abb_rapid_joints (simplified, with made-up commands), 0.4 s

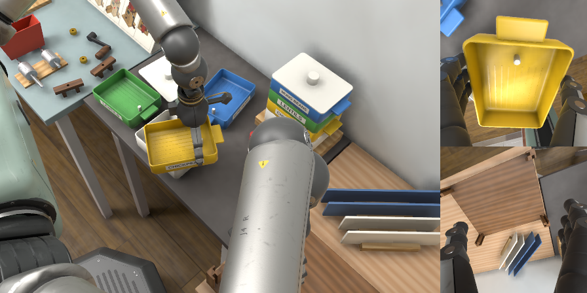R joints 143 50 -132 121 -76 27 63, 448 -292 302, 0 0 -100, 0 100 0, 126, tips 0 -75 145, 23 74 147, 0 74 147, -23 74 147. L joints 116 17 -128 114 -54 12 -103, 462 83 143, 0 0 -100, -26 -97 0, 124, tips 0 76 145, 23 -66 147, 0 -66 147, -23 -66 147. Torso joints 810. Base. Camera 217 -479 1028, 27 47 -84, 88 -47 2
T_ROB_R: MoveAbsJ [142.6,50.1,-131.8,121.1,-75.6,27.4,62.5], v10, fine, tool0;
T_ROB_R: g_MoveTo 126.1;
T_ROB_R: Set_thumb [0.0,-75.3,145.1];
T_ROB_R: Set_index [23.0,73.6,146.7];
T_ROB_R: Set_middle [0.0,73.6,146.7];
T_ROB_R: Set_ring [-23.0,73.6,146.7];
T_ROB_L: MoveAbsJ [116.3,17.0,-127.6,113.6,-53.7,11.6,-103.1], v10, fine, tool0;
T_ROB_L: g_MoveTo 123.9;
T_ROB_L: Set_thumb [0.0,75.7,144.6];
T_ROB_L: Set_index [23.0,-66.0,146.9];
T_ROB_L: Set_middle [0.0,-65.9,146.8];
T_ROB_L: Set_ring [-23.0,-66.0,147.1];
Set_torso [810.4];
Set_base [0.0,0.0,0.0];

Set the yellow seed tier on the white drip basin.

T_ROB_R: MoveAbsJ [142.4,50.1,-131.8,121.1,-75.5,27.3,62.6], v10, fine, tool0;
T_ROB_L: MoveAbsJ [115.5,19.4,-127.7,115.7,-54.4,9.6,-121.1], v40, fine, tool0;
T_ROB_L: g_MoveTo 108.7;
T_ROB_L: Set_thumb [0.0,58.9,149.8];
T_ROB_L: Set_index [23.0,-57.1,149.0];
T_ROB_L: Set_middle [0.0,-55.8,148.5];
T_ROB_L: Set_ring [-23.0,-56.3,148.3];
Set_torso [811.5];
